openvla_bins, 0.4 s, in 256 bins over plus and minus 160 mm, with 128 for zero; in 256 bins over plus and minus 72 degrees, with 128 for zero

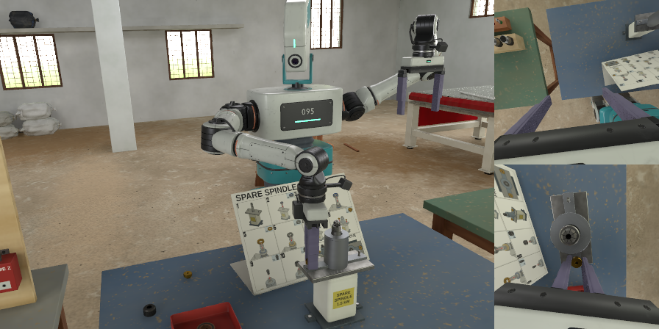R 161 240 970, 4 96 29, 5 28 -96, 24. L 558 -181 1265, 4 96 29, -94 13 -31, 128. Base. Camera 689, -4 -96 -29

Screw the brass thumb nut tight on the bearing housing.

128 128 128 131 215 154 0 128 128 128 128 128 128 255 128 128 128
